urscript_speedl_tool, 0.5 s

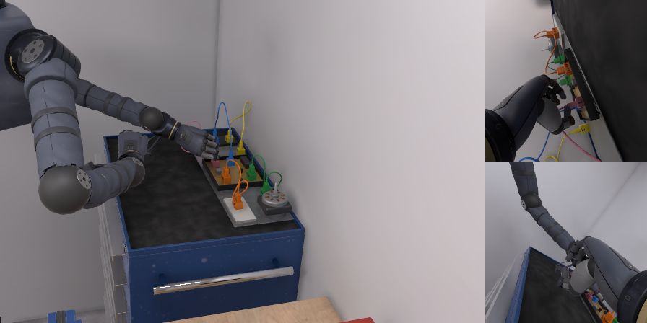R -275 718 1445, -9 67 74, -9 -74 67, 8, tips 18 30 106, 18 64 108, 6 44 74, -10 40 66, -21 39 59. L -38 786 1603, 74 49 46, -54 4 84, 8, tips 18 -30 106, 18 -64 108, 7 -44 74, -10 -40 66, -22 -39 60. Base. Camera 841, 3 45 89, 100 -6 0

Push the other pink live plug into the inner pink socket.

speedl(in_tool([0.000, 0.000, 0.000, 0.00, 0.00, 0.00]), a=5) # right
rq_move(232) # right
set_thumb([0.000, 0.000, 0.000]) # right
set_index([0.000, 0.000, 0.000]) # right
set_middle([0.000, 0.000, 0.000]) # right
set_ring([0.000, 0.000, 0.000]) # right
set_little([0.000, 0.000, 0.000]) # right
speedl(in_tool([-0.042, -0.030, -0.190, 0.00, 0.00, 0.00]), a=5) # left
rq_move(232) # left
set_thumb([0.000, 0.000, 0.000]) # left
set_index([0.000, 0.000, 0.000]) # left
set_middle([0.000, 0.000, 0.000]) # left
set_ring([0.000, 0.000, 0.000]) # left
set_little([0.000, 0.000, 0.000]) # left
set_base([0.000, 0.000, 0.000])
